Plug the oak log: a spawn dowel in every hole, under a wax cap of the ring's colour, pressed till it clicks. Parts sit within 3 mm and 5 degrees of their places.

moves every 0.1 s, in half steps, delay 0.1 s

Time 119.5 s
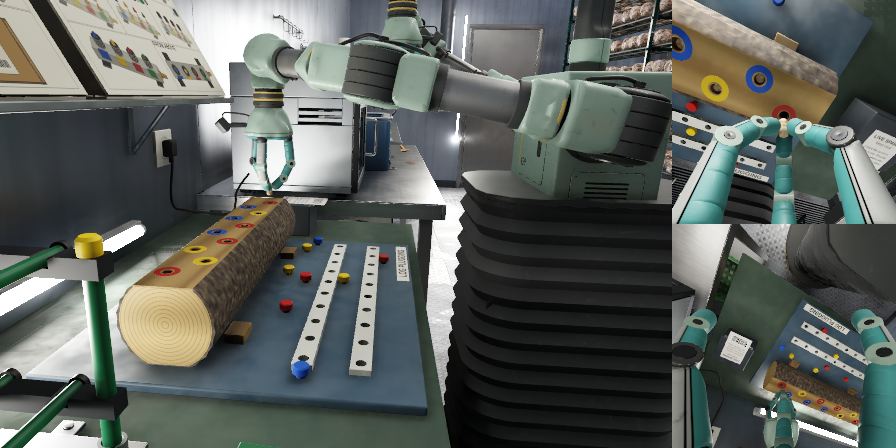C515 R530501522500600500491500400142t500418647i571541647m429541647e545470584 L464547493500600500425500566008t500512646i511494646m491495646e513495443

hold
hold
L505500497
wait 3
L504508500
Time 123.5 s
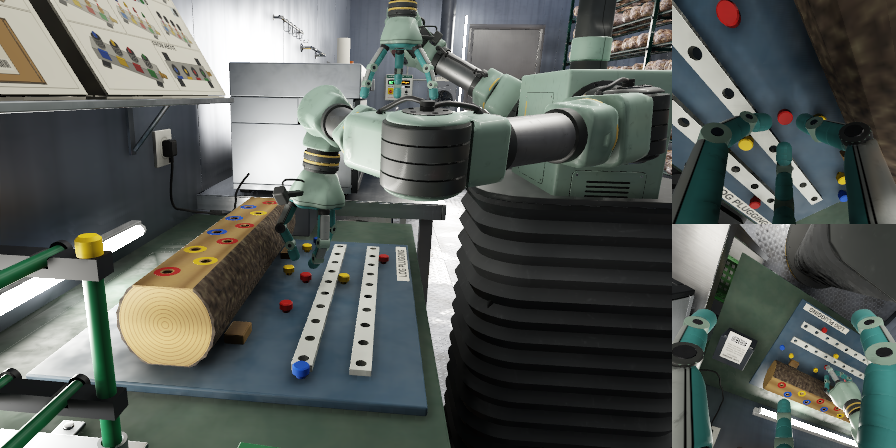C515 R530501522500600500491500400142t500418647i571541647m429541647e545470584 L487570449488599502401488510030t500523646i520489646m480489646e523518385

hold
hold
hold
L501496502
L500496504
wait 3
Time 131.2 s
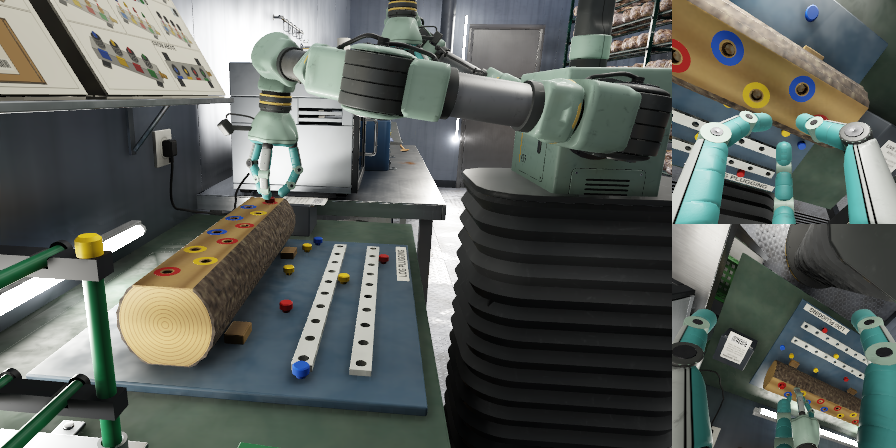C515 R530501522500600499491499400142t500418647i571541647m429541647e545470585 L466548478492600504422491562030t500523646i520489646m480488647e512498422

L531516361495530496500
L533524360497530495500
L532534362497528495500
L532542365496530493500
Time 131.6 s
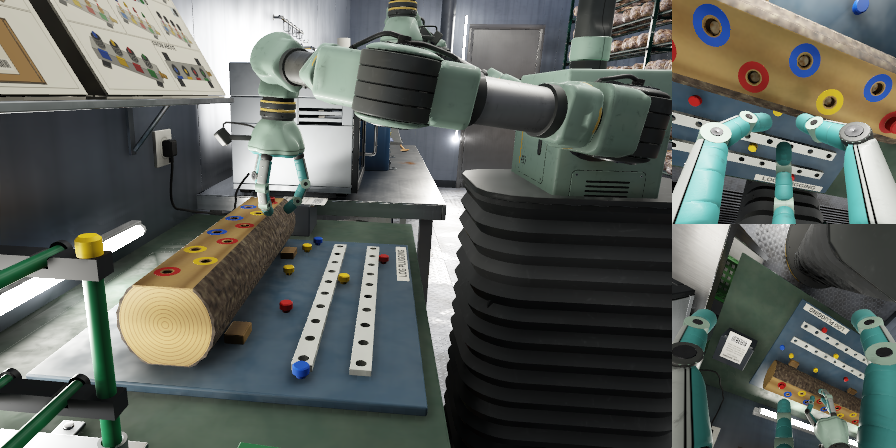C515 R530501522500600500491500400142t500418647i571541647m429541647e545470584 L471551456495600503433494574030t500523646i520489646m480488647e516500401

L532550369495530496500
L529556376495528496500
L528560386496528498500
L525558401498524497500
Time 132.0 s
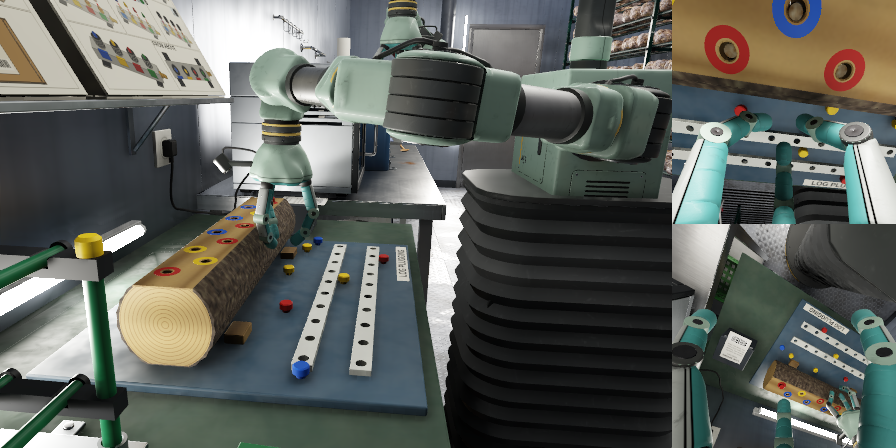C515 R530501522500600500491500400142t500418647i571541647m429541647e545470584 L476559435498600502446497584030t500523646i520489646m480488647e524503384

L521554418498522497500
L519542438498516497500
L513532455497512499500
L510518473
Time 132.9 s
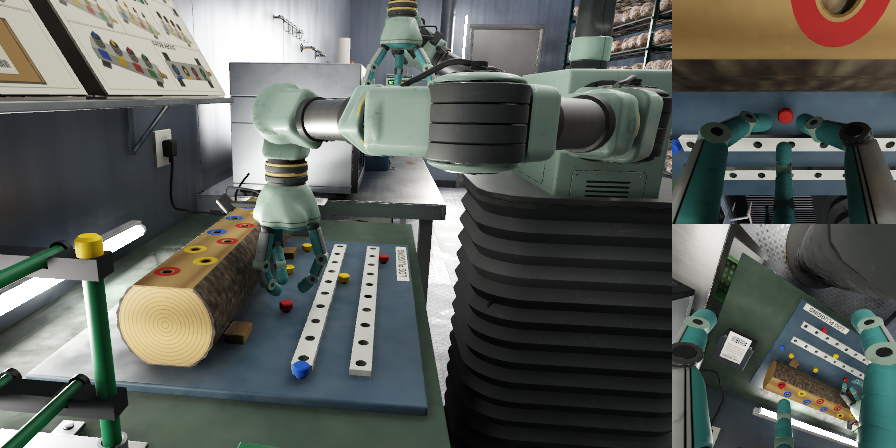C515 R530501522500600500491500400142t500418647i571541647m429541647e545470584 L480570419500600500459500591030t500523646i520489646m480488647e532508371

L501510502
L499524503
L500534504
L500536504
L502528503
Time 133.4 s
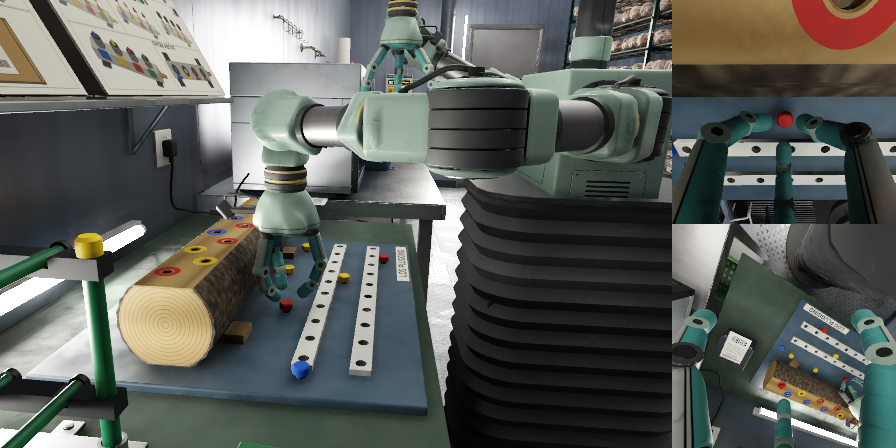C515 R530501522500600500491500400142t500418647i571541647m429541647e545470584 L480573419500600500459500591030t500523646i520489646m480488647e532510372

L503522501
hold
hold
hold
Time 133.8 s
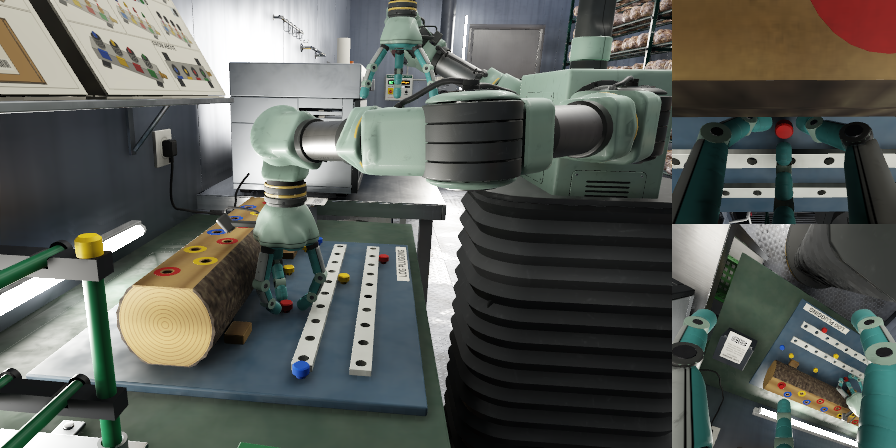C515 R530501522500600500491500400142t500418647i571541647m429541647e545470584 L480578420500600500459500591030t500523646i520489646m480488647e532513372

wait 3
L501496502
hold
hold
L502496503
hold
hold
Lt500496501i497502501m505503500
hold
Lt500496500i496502500
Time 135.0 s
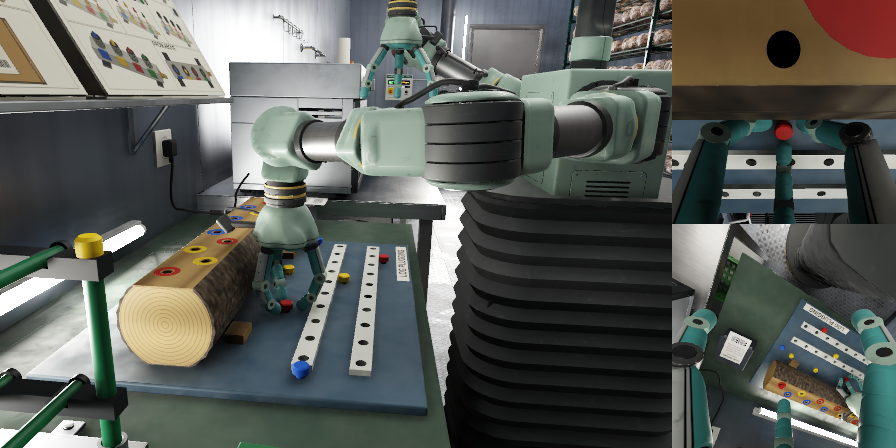C515 R530501522500600500491500400142t500418647i571541647m429541647e545470584 L480578420500600500459500591029t500522646i520489646m480488647e532513372

Lt500494500i495503500m505503500
Lt500494500i495503500m505503500
Li495502500m505503500
Lt500498499i497501499m503502499
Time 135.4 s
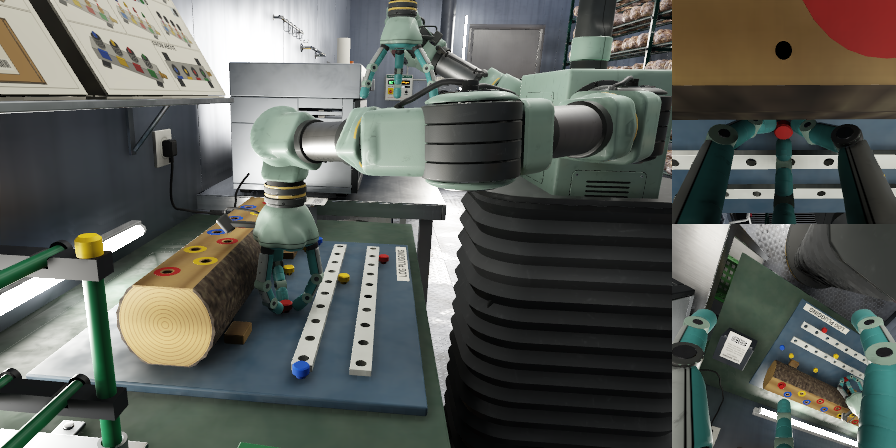C515 R530501522500600500491500400142t500418647i571541647m429541647e545470584 L480578420500600500459500591018t500516647i516491647m486492647e532513372

Lt500495497i493503496m507504496
Lt500492495i489506493m511506493
Lm511507493
L503492501t500492496
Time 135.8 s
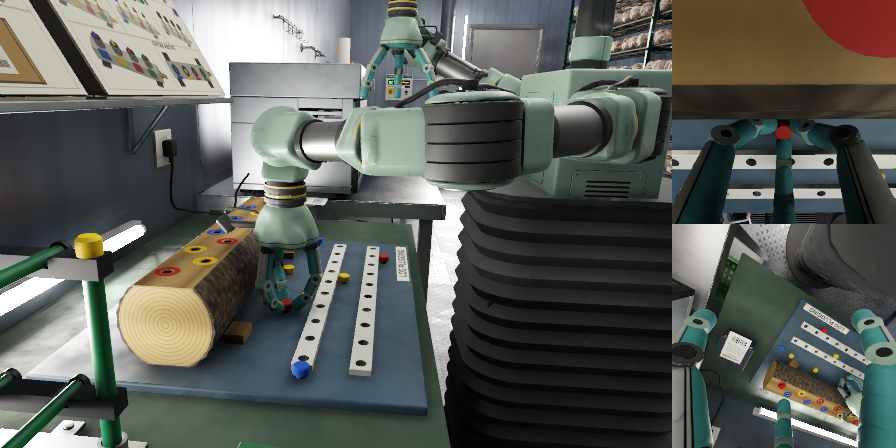C515 R530501522500600500491500400142t500418647i571541647m429541647e545470584 L480578420500600500459500591015t500515647i514492647m487492647e532513372

L503480501
L499462503500498500500m510506494
L493444504499496498500
L482426508499492498500
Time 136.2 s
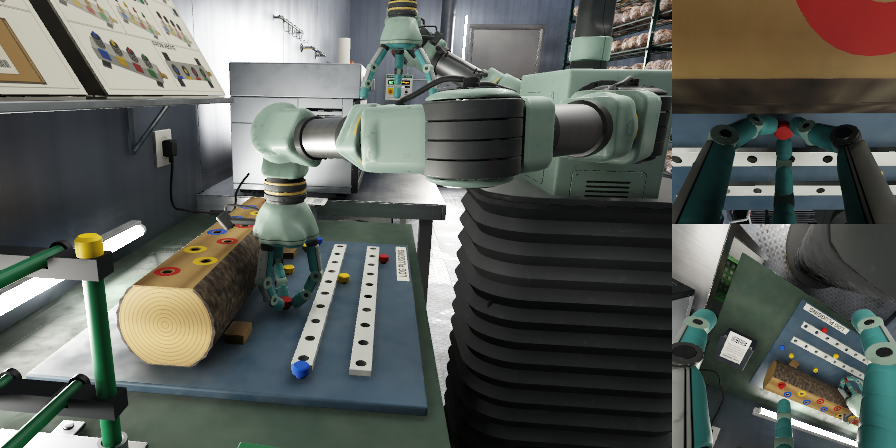C515 R530501522500600500491500400142t500418647i571541647m429541647e545470584 L480576420500600500459500591015t500515646i514492646m487493647e532511372

L469408511499488498500
L458400516500486500500
L450400518500484500500
L448414519500484500500
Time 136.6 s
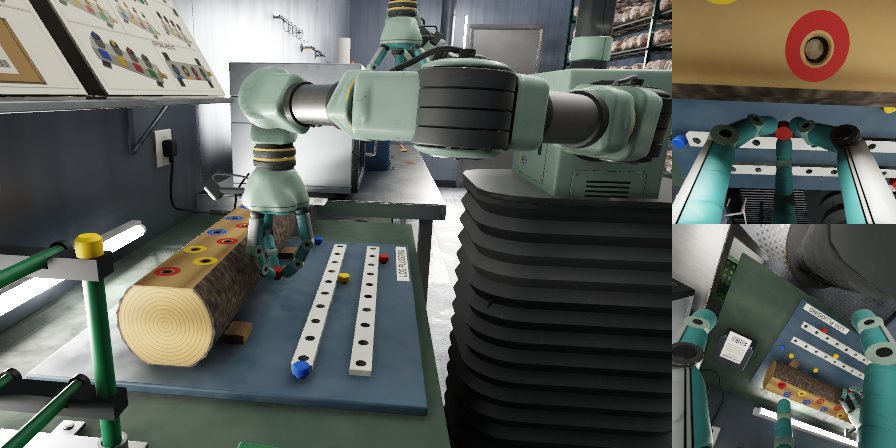C515 R530501522500600500491500400142t500418647i571541647m429541647e545470584 L474561421501600500453500588015t500515646i514492646m487493646e528502377

L448430519500486500500
L449448516498486501500
L446464516498488501500
L448478514498488501500
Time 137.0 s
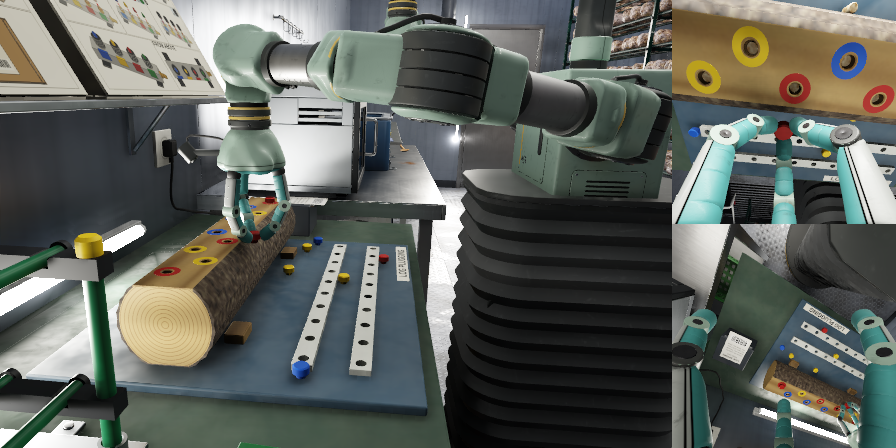C515 R530501522500600500491500400142t500418647i571541647m429541647e545470584 L467551424501600501447500585015t500515646i514492646m487493646e525497384

L451486515499490503500
L462492511499492503500
hold
hold
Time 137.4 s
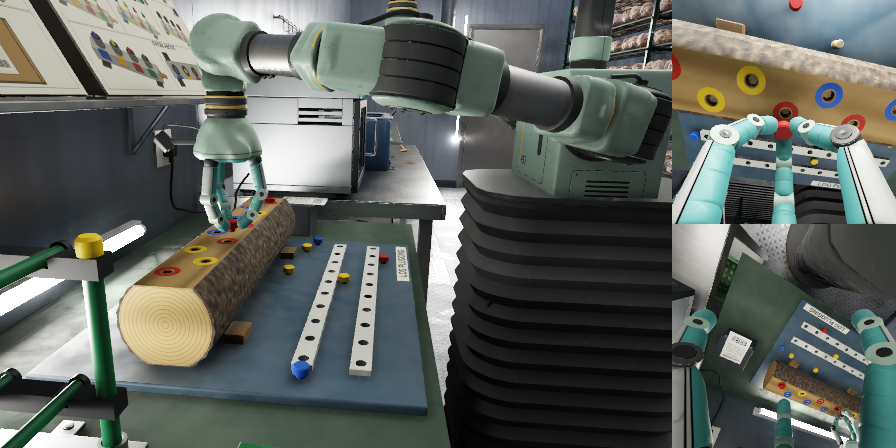C515 R530501522500600500491500400142t500418647i571541647m429541647e545470584 L458548426501600500442500581015t500515646i514492646m487493646e520495393

hold
hold
hold
L504508502
L504518502
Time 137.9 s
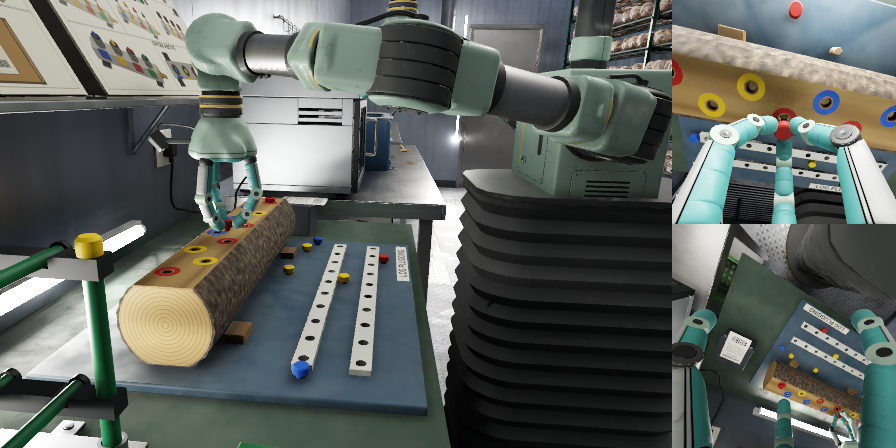C515 R530501522500600500491500400142t500418647i571541647m429541647e545470584 L457548426500600500441500581015t500515646i514492646m487493646e520495394

L505526501
L504524500
L504516500
hold
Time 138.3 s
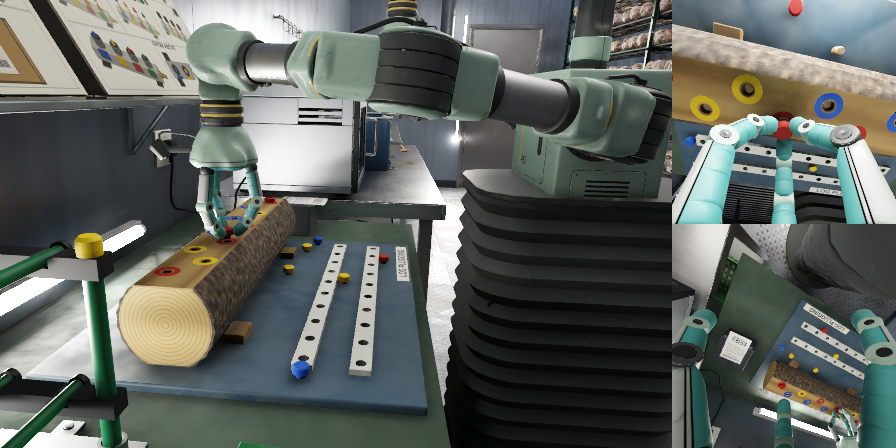C515 R530501522500600500491500400142t500418647i571541647m429541647e545470584 L457553426500600500441500581015t500515646i514492646m487493646e520498393

hold
hold
L503498501500496500500t500494497i493505496m508504496
L503498501500494500500t500498499i498502499m503501499
L503496501t500501500i501500500m499500500
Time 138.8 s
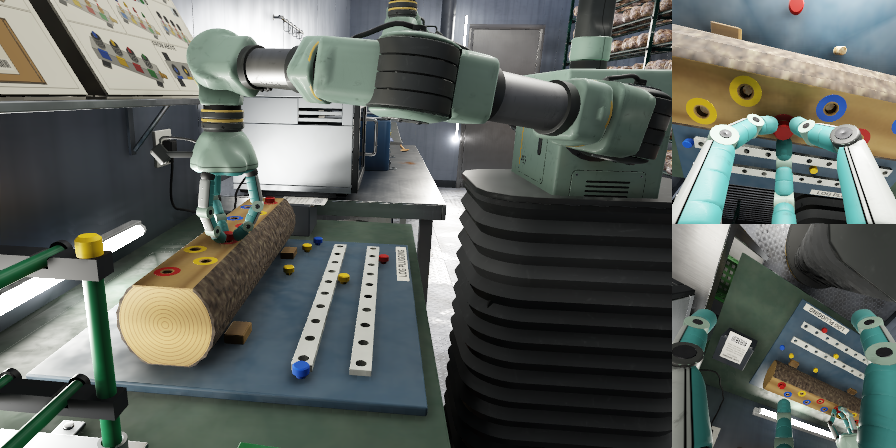C515 R530501522500600500491500400142t500418647i571541647m429541647e545470584 L457553426500600500441500580015t500515646i514492646m487492646e520498393

L503494501500500500500t500502500i501499500m498499500
L505482501t500503500i502498500m497499500
L508472502500500500500t500504500i503498500m496498500
L519468505498490501500i503498500
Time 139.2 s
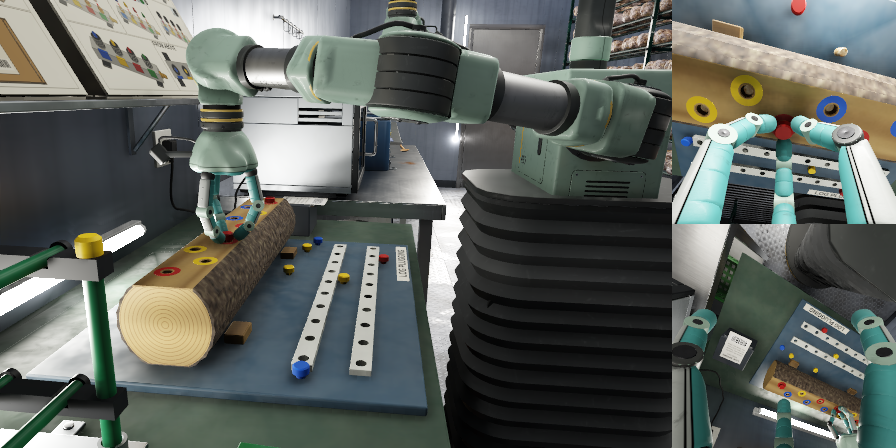C515 R530501522500600500491500400142t500418647i571541647m429541647e545470584 L457553426500600500439500580019t500518646i516491646m485491647e520498393

L533474508498480501500t500503500i502499500
L549486515498468501500i501499500m498499500e511508475
L564498525499462503500
L580514536500454500500
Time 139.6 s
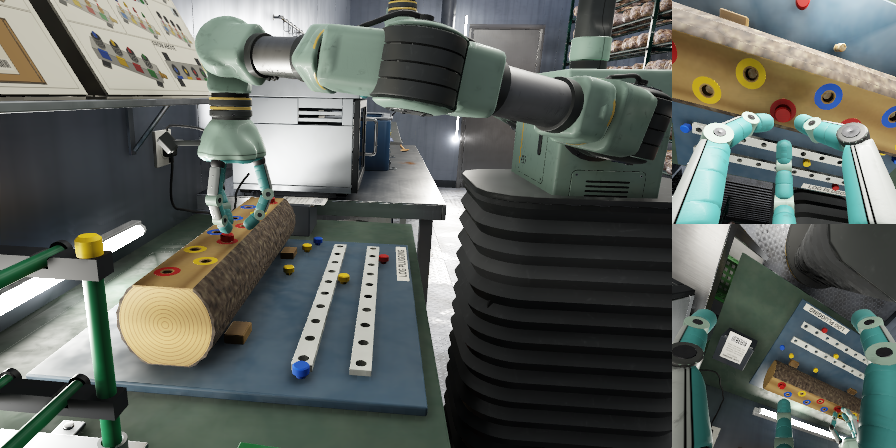C515 R530501522500600500491500400142t500418647i571541647m429541647e545470584 L461549427500600499433501574026t500521646i519490646m482490647e521495391

L594530549500450500500
L604546557502444499500
L609556566502442499500
L606562565502442499500
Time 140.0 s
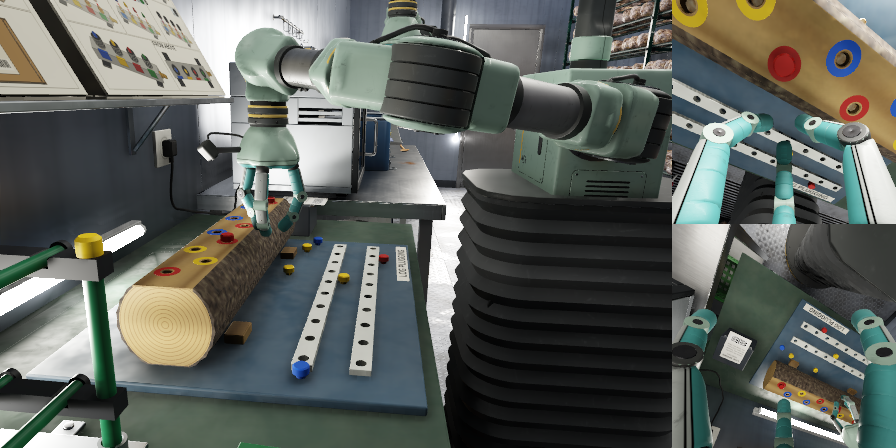C515 R530501522500600500491500400142t500418647i571541647m429541647e545470584 L474553434499600499416500554027t500522646i519489646m481489647e524501385

L602564563502446499500
L592558553502452499500
L580552545502458499500
L563540535502466499500
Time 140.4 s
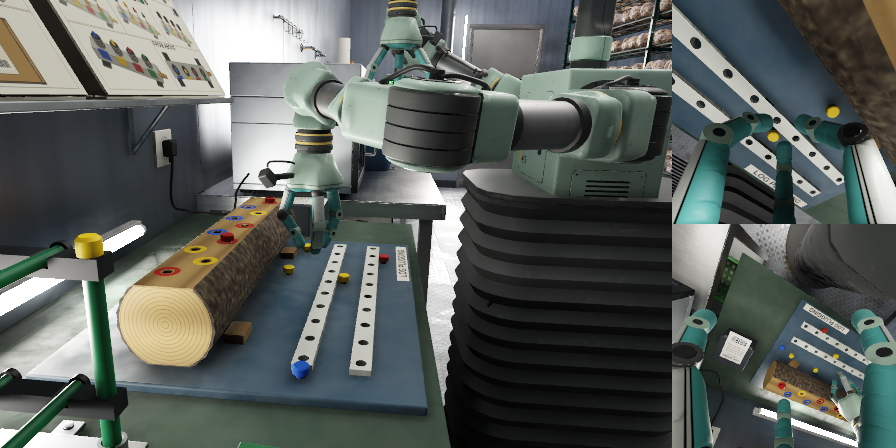C515 R530501522500600500491500400142t500418647i571541647m429541647e545470584 L490563444500600499404500526028t500522646i519489646m481489647e524511383

L547530528500474500500
L529516518
hold
hold
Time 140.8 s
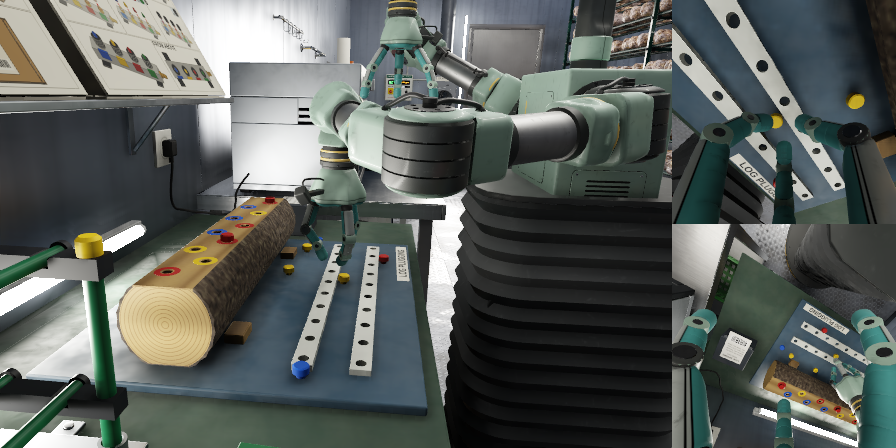C515 R530501522500600500491500400142t500418647i571541647m429541647e545470584 L499569450500600500401500510028t500522646i519489646m481489647e523517384

hold
hold
Lt500494501i504497500m496498500
Lt500488495
Lt500486493
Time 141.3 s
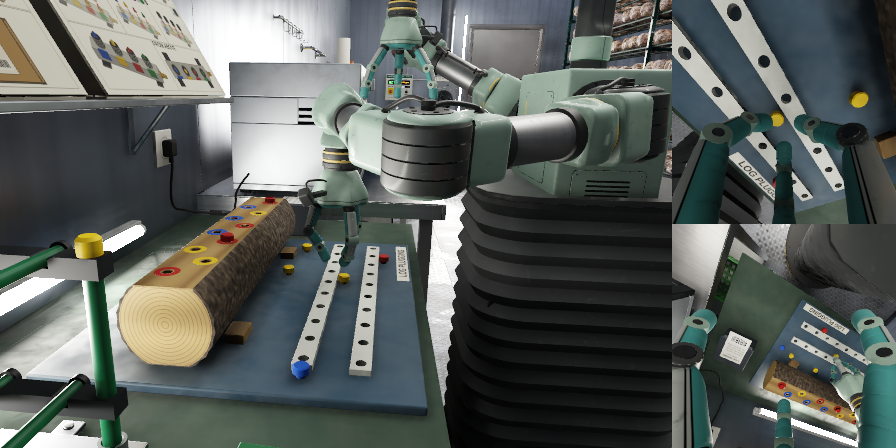C515 R530501522500600500491500400142t500418647i571541647m429541647e545470584 L499569450500600500400500510028t500519647i520488646m480489647e523517385

Lt500486492i502499500m498499500
Lt500487491
Lt500488491
Lt500489492
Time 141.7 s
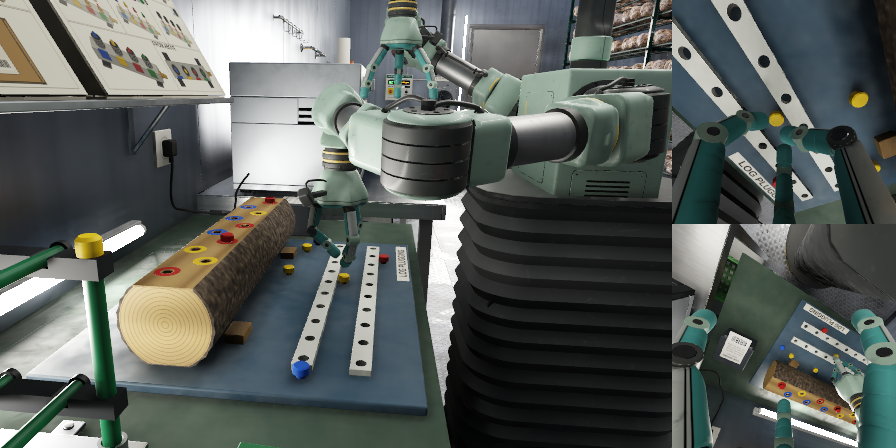C515 R530501522500600500491500400142t500418647i571541647m429541647e545470584 L499569450500600500400500510020t500502637i523487646m477487647e523517385

Lt500491494
Lt500492495
Lt500492494
Lt500491489
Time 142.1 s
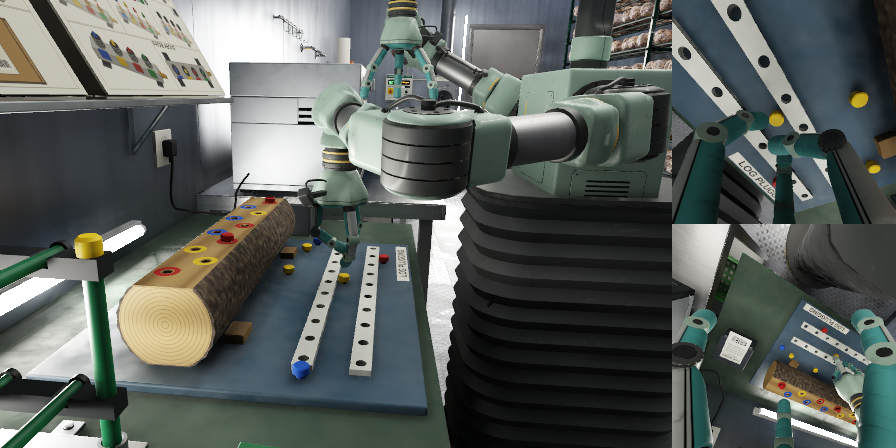C515 R530501522500600500491500400142t500418647i571541647m429541647e545470584 L499569450500600500400500510026t500490629i523487647m477487647e523517385

Lt500491492
Lt500492492
Lt500495494
L502506499t500497496
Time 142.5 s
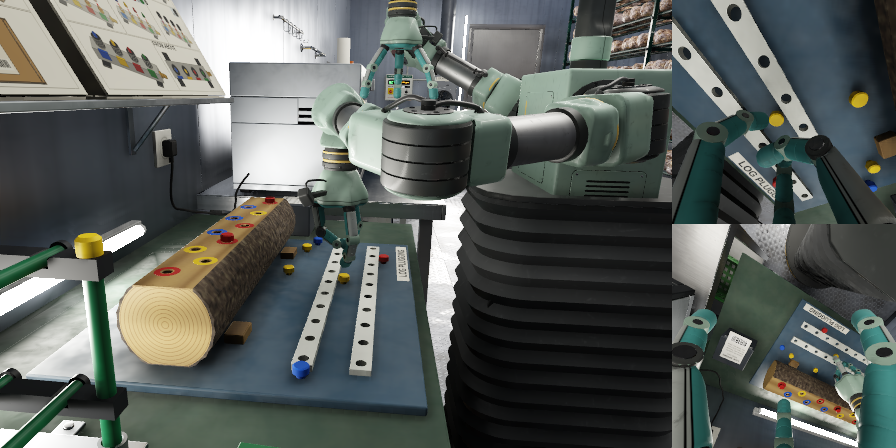C515 R530501522500600500491500400142t500418647i571541647m429541647e545470584 L499569450500600500400500510033t500480619i523487647m477487647e523517385

L503520498t500498497
L503532498t500499497
L503536498
L503534501t500499498
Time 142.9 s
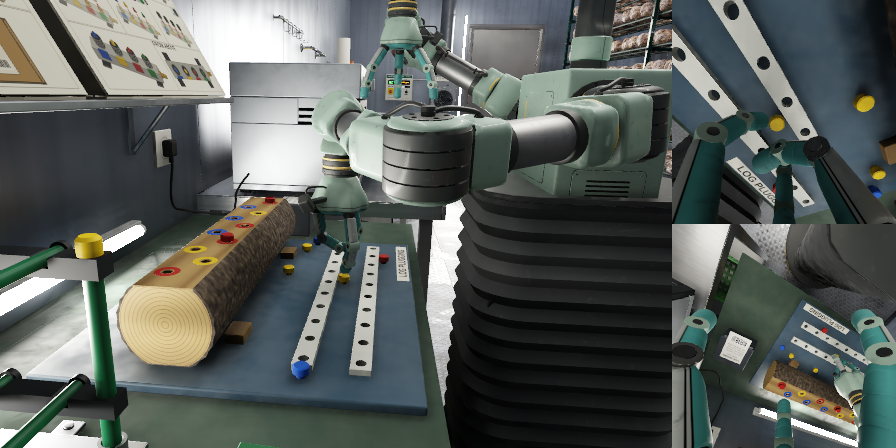C515 R530501522500600500491500400142t500418647i571541647m429541647e545470584 L499574450500600500400500510035t500477614i523487647m477487647e524520384

L501526502t500499497
L501516502
L503508501t500499497
Lt500499497
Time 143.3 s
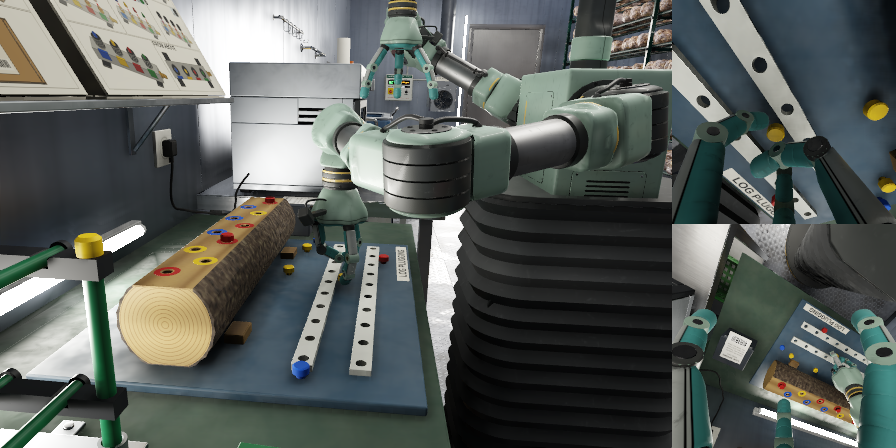C515 R530501522500600500491500400142t500418647i571541647m429541647e545470584 L499577450500600500400500510035t500476611i523487647m477487647e524522384

Lt500499497
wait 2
Lt500500501i497502501m504502501
hold
Lt500500502i496502501
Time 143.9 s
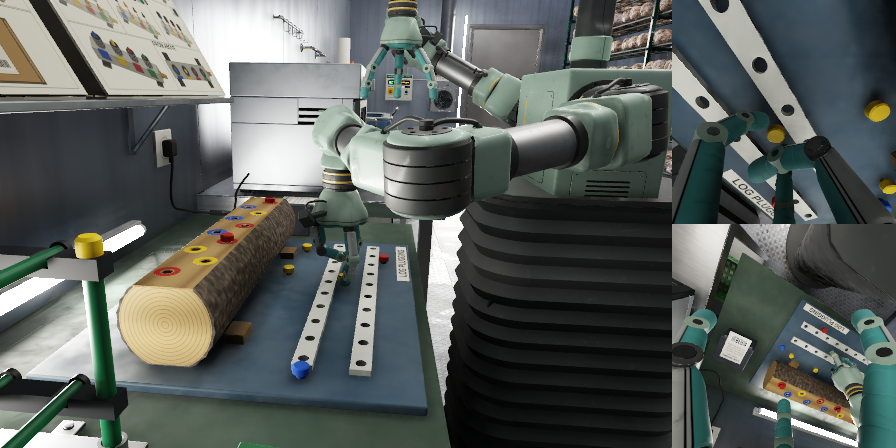C515 R530501522500600500491500400142t500418647i571541647m429541647e545470584 L499578450500600500400500510035t500475608i522487647m478488647e524522384

Lt500500502i496502500m505502500
Lt500500502i495503500m505503499
Li495503499m505503499
Li495503499m504503499
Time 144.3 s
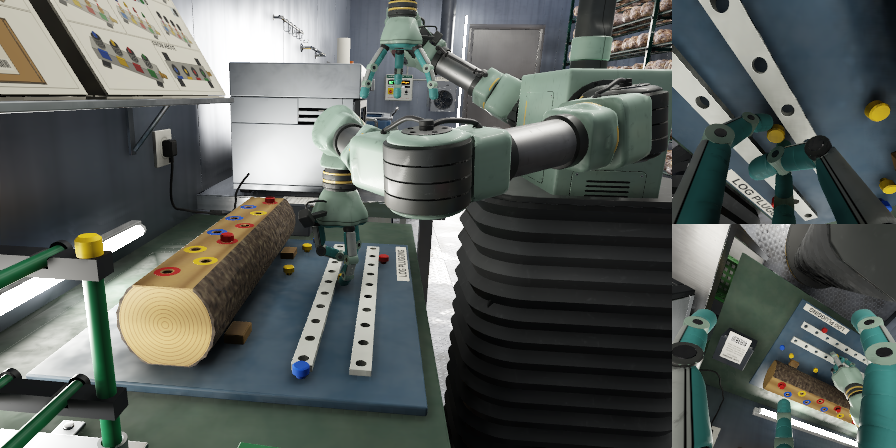C515 R530501522500600500491500400142t500418647i571541647m429541647e545470584 L499578450500600500400500510028t500475610i518489647m483490648e524522384

Li494503499m505503499
Lt500500499m506502499
Li493502498m507501498
Lt500500501i491502496m509501497
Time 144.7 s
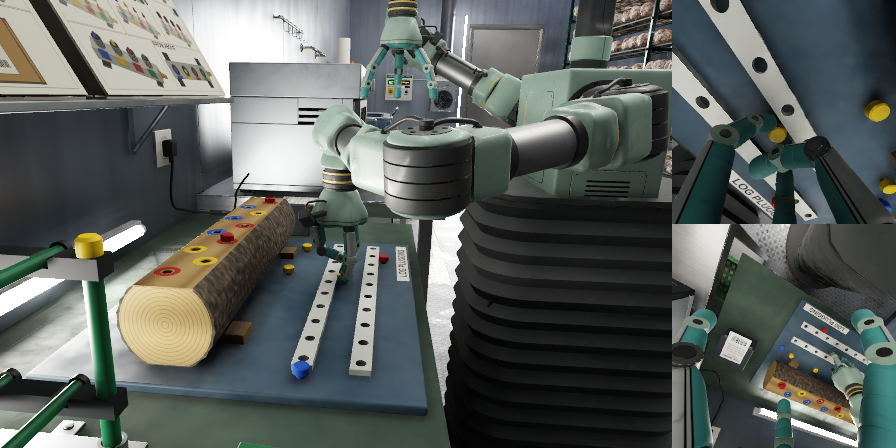C515 R530501522500600500491500400142t500418647i571541647m429541647e545470584 L499578450500600500400500510025t500475611i516492648m484492648e524522384

Lt500500501i490501496m510501496
Li490501496m511500496
hold
L501490502
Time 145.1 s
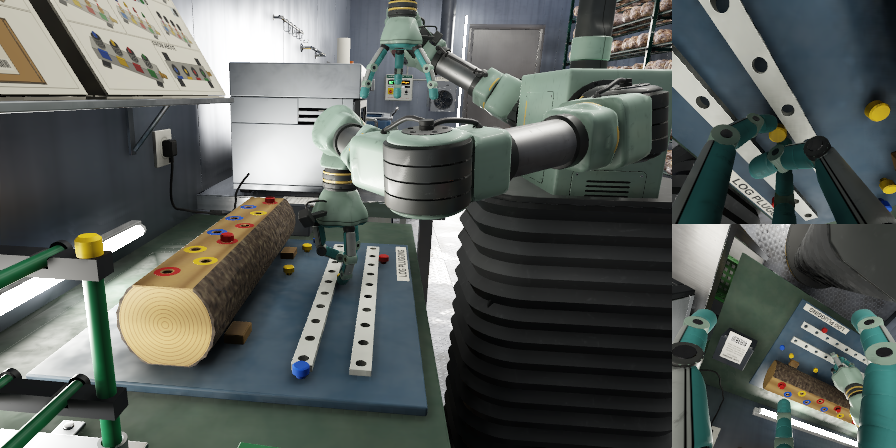C515 R530501522500600500491500400142t500418647i571541647m429541647e545470584 L499578450500600500400500510024t500475611i516492647m484492648e524522384

L503478501
L497466495502502499500
L487460487502508499500
L474454471501516497500
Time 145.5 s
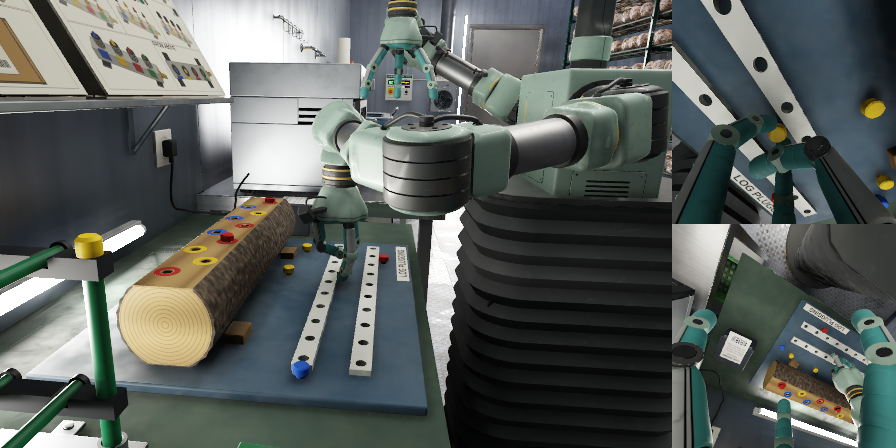C515 R530501522500600500491500400142t500418647i571541647m429541647e545470584 L499575450500600500400500510024t500475611i516492648m485491648e524521384

L457448458499522498500
L442442441499528498500
L427436427499530498500
L418434416499534498500
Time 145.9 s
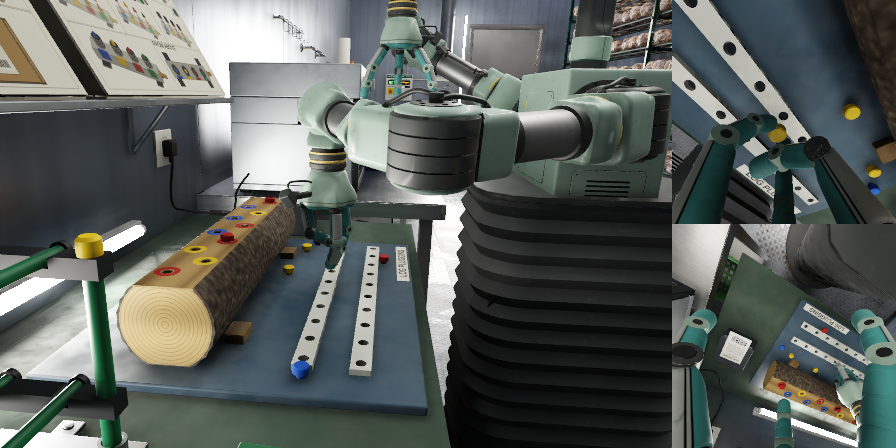C515 R530501522500600500491500400142t500418647i571541647m429541647e545470584 L493568444501600500402501520024t500475611i516492648m485491648e525514382

L410432411499534498500
L408436408502536499500
L405438407500536500500
L405446407501536502500
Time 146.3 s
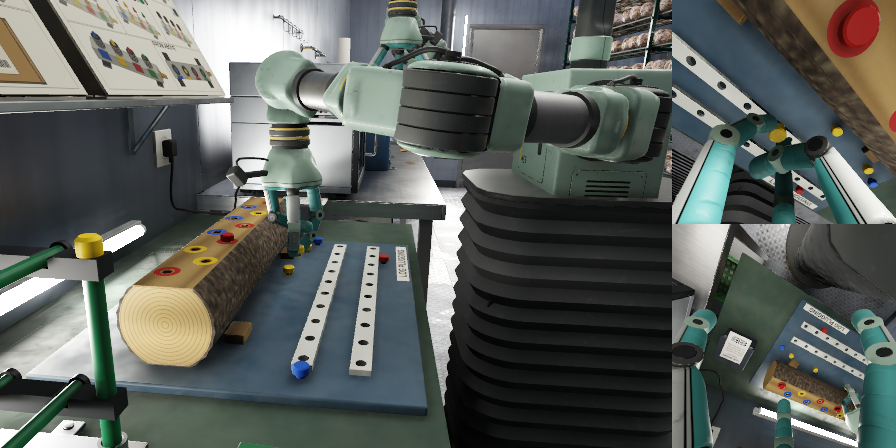C515 R530501522500600500491500400142t500418647i571541647m429541647e545470584 L479558430503600500407503538024t500475611i516492648m485491648e526504379

L405454410499536503500
L411466416500534504500
L421476426500530504500
L435484438500526504500
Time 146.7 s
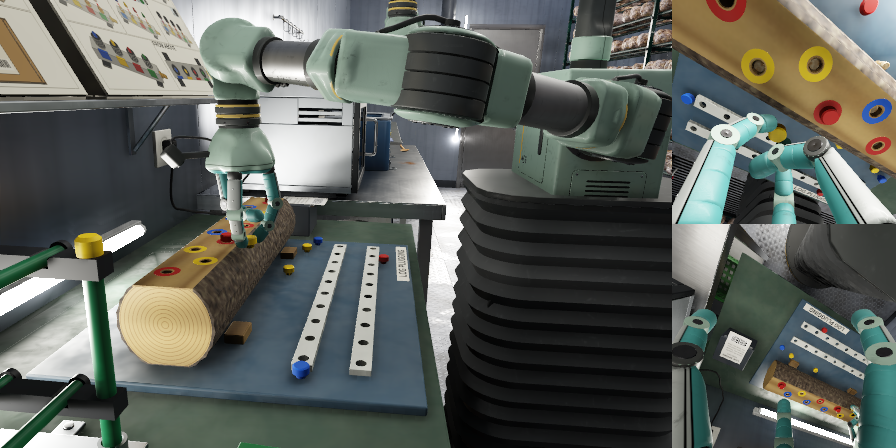C515 R530501522500600500491500400142t500418647i571541647m429541647e545470584 L464550415502600500417502555024t500475611i516492648m485491648e525497382

L451490452499520503500
L467492468499514503500
L484494484
hold
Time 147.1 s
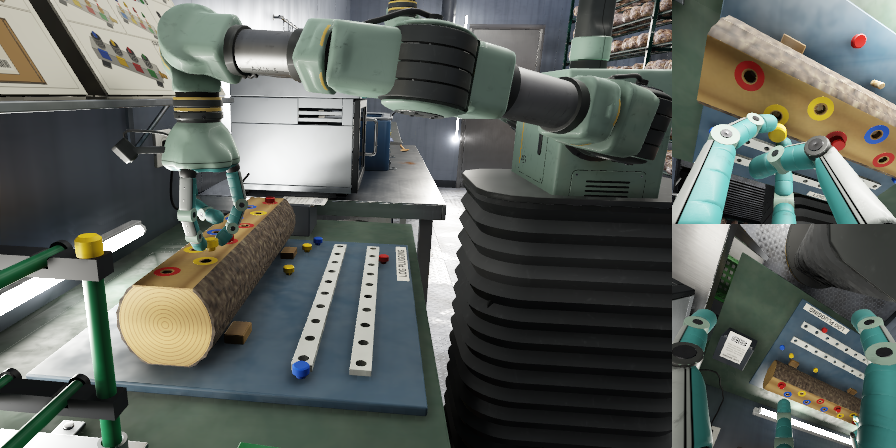C515 R530501522500600500491500400142t500418647i571541647m429541647e545470584 L454549405501600501425500566024t500475611i516492648m485491648e522496389

hold
hold
L504506502
L502516503
L502524503
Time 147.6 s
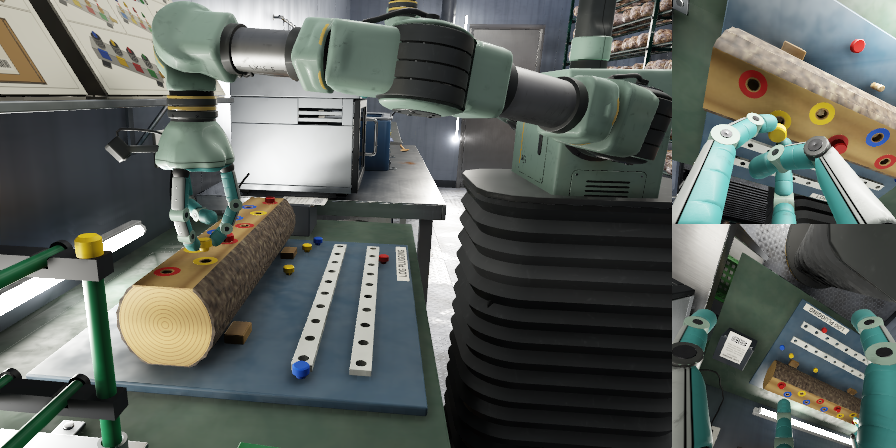C515 R530501522500600500491500400142t500418647i571541647m429541647e545470584 L453549405500600500425500566024t500475611i516492648m485491648e522496389

L502526503
hold
hold
hold
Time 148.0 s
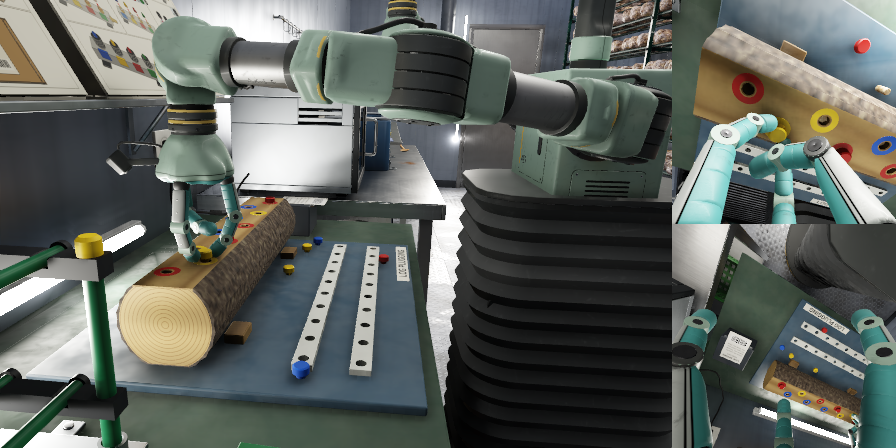C515 R530501522500600500491500400142t500418647i571541647m429541647e545470584 L453553405500600500425500566024t500475611i516492647m485491648e522498388

Lt500500499m509501497
Lt500499500
hold
Lt500500501
hold
